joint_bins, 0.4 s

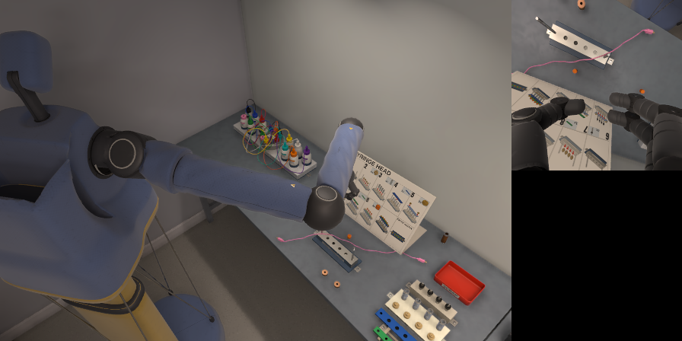R joints -48 79 40 95 -82 -7 14, 450 -830 228, 1 4 -100, 31 95 4, 34, tips 0 -29 158, 15 28 160, -15 28 160. Torso joints 928. Base. Camera -585 -845 1402, 67 24 -70, 23 -97 -10

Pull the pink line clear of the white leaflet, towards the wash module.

136 139 121 110 128 135 177 58 128 128 128 128 128 128 128 128 128 128 128 128 128
